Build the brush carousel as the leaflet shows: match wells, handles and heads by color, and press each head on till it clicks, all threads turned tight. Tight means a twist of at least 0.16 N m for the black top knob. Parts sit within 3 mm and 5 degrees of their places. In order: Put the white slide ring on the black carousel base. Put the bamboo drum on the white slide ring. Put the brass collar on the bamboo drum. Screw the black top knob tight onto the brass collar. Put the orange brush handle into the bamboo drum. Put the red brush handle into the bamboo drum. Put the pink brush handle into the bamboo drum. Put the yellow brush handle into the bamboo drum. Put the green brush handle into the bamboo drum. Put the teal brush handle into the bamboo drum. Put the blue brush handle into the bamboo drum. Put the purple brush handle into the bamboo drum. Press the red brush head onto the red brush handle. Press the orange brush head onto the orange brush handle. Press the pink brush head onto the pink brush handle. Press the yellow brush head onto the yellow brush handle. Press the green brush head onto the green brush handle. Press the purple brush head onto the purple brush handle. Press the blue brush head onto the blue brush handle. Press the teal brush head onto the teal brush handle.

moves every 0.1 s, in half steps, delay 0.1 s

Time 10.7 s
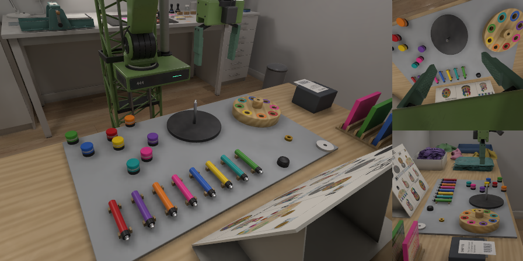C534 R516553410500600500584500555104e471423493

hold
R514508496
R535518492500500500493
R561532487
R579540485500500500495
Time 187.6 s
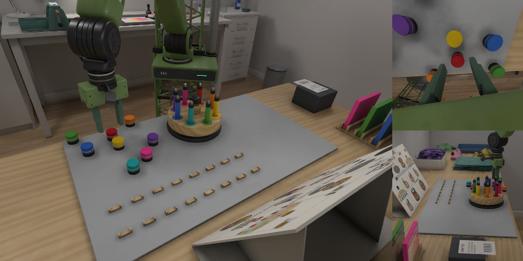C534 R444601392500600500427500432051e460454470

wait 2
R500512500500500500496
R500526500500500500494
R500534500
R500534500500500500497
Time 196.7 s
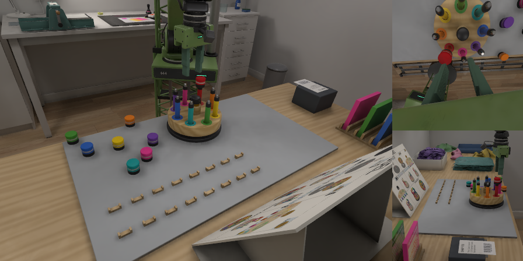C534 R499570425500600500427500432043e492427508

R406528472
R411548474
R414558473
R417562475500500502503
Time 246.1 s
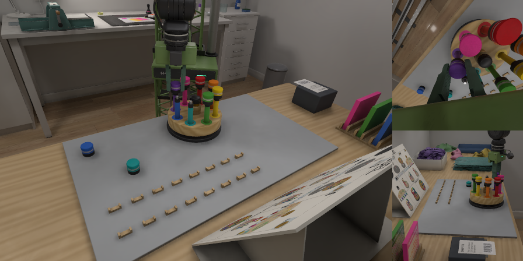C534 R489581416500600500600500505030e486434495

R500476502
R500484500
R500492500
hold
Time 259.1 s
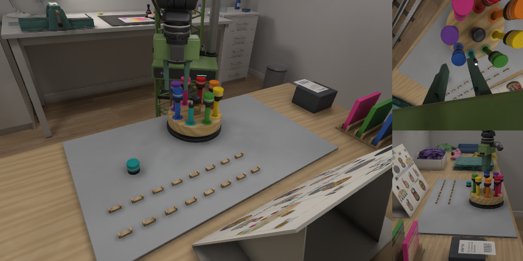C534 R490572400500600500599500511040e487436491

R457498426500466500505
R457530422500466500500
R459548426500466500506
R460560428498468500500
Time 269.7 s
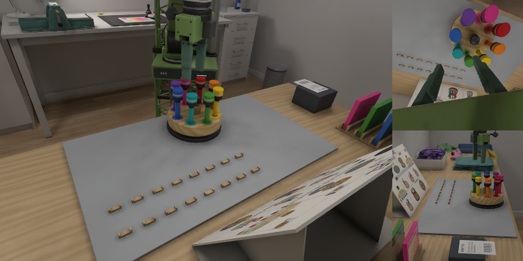C534 R502557397500600500545500589070e492434495

R500478500
R500490500
hold
hold
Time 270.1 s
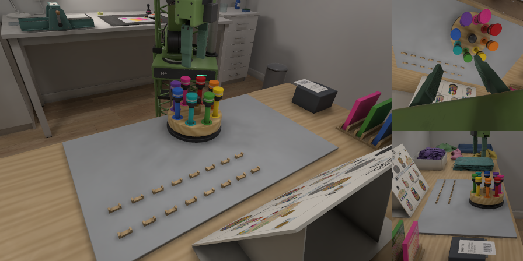C534 R502551397500600500545500589070e491432498

hold
hold
hold
hold
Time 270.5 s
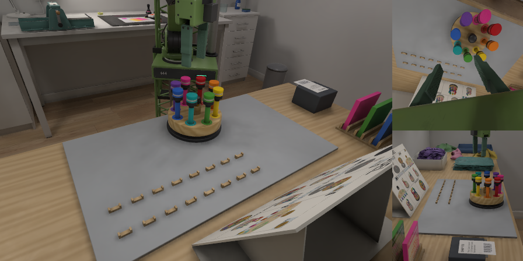C534 R502551397500600500545500589070e491432498

hold
hold
hold
hold
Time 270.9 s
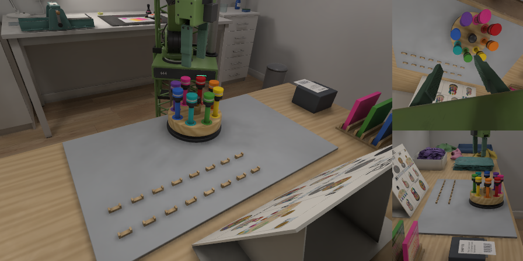C534 R502551397500600500545500589070e491432498

done
